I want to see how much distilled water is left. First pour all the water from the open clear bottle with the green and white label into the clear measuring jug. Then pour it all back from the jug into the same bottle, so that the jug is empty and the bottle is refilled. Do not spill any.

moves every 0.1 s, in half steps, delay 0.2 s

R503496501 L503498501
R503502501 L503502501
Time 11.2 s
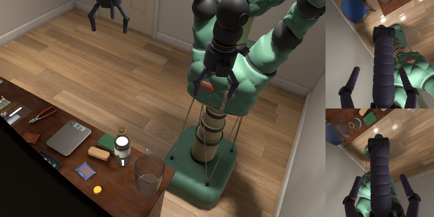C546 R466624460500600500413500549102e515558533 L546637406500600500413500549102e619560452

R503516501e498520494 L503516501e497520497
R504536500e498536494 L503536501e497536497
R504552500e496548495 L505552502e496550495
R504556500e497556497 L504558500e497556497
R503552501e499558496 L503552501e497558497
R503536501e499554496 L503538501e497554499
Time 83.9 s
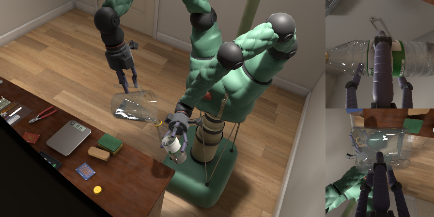C546 R483667436529595488405527486032e506579516 L526719414473492404507599490082e573643460

R504494500501500502500
hold
hold
R505494502
hold
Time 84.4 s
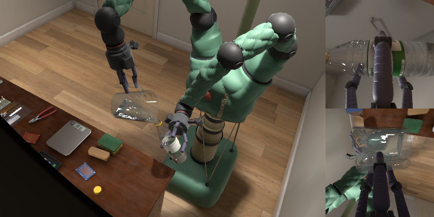C546 R483666436528595488404526486032e506579516 L526719414473492404507599490082e573643460

hold
R504492500
hold
hold
R504494500499500503500
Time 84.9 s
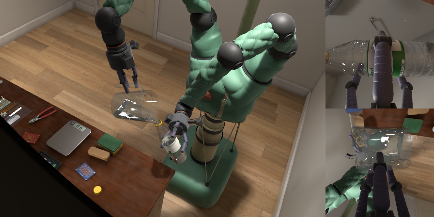C546 R483666436528595488405526486032e506578516 L526719414473492404507599490082e573643460

hold
hold
hold
hold
R503492501
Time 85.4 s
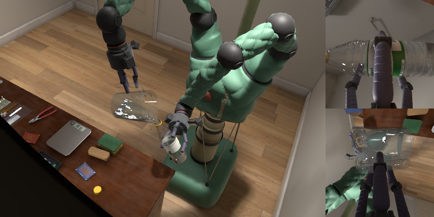C546 R484666436527596488404525486032e507578517 L526719414473492404507599490082e573643460

hold
R504492500501500502500
hold
hold
L503496501
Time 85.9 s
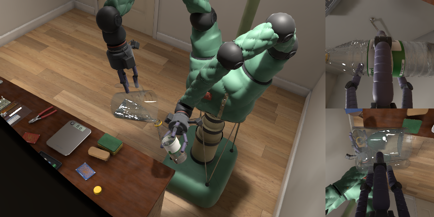C546 R484666436526596488404525486032e507578517 L526719414473492404507599490082e573643460

hold
hold
R504494500
hold
hold
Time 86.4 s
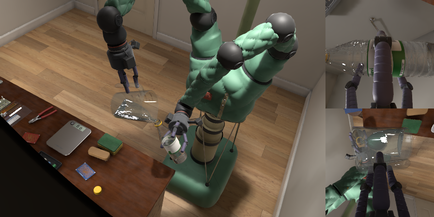C546 R484666436526596488404524486032e507578517 L526719414473492404507599490082e573643460

R504492500501500502500
hold
hold
hold
hold
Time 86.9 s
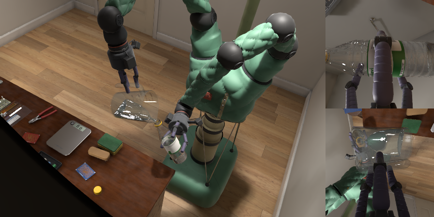C546 R484666436525596489404524486032e507578516 L526719414473492404507599490082e573643460

hold
hold
R504494500
R504494500501500502500
hold
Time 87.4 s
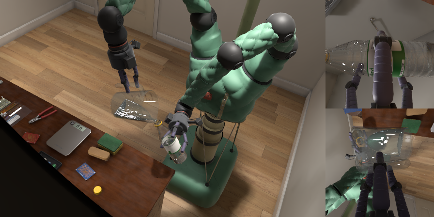C546 R484666436525596489404524486032e507578516 L526719414473492404507599490082e573643460

R504492500
hold
hold
hold
hold
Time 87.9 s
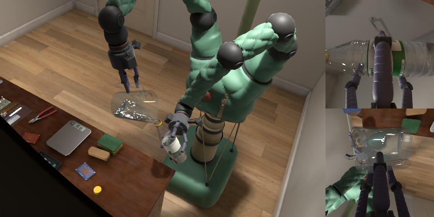C546 R484665436525596489404523486032e508578516 L526719414473492404507599490082e573643460

R505494502501500502500
hold
hold
R504494500
hold
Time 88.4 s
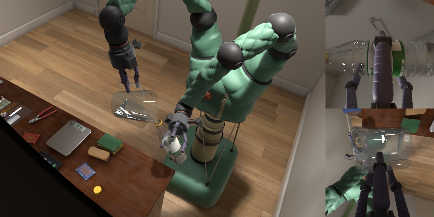C546 R484665436524597490404523486032e508578516 L526719414473492404507599490082e573643460

hold
R504492500
hold
R504492500501500502500
hold
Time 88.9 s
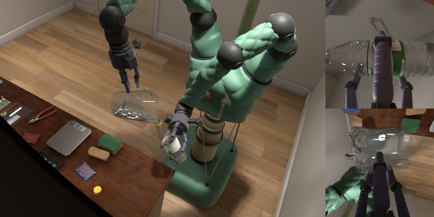C546 R485665436524597490404523486032e508578516 L526719414473492404507599490082e573643460

hold
hold
hold
R504494500499500503500
hold
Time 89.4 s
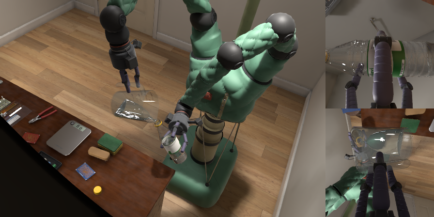C546 R485665435523597490403522486032e508577516 L526719414473492404507599490082e573643460

R504492500
hold
hold
hold
hold
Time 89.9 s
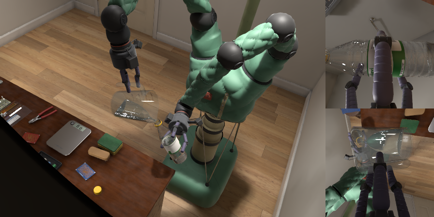C546 R485665435522597490403521486032e508577516 L526719414473492404507599490082e573643460

hold
R505494502501500502500
hold
hold
hold
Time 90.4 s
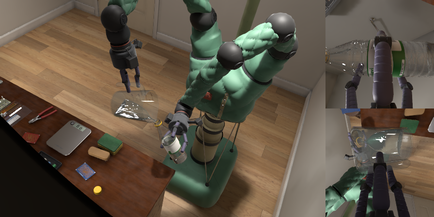C546 R485665435522597490403521486032e508577516 L526719414473492404507599490082e573643460

hold
hold
hold
R504494500
R504494500501500502500
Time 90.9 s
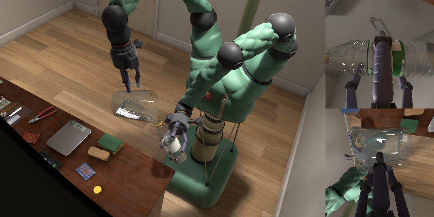C546 R485664435522597490403520486032e509577516 L526719414473492404507599490082e573643460

R506492500
R506492500
R506492500501500502500
R506492500501500504500
R506492500
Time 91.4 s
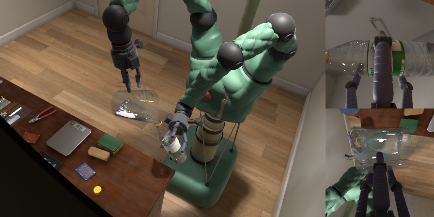C546 R485664435521597491403520487032e509577516 L526719414473492404507599490082e573643460

R506492500501500504500
R506492500
hold
R506492500501500502500
hold
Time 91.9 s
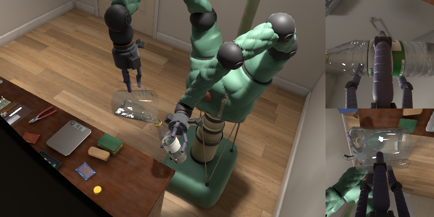C546 R486664435519598492403518487032e510576516 L526719414473492404507599490082e573643460

hold
R504494500499500503500
hold
R505494502
R505494502501500502500
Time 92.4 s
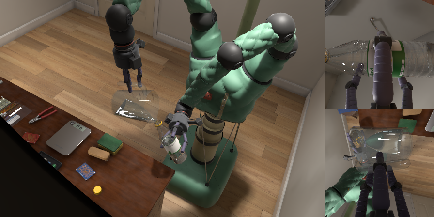C546 R486663435518598492402517487032e510576516 L526719414473492404507599490082e573643460

R504494500
R506494500501500502500
R506492500501500502500
hold
R504492500501500502500
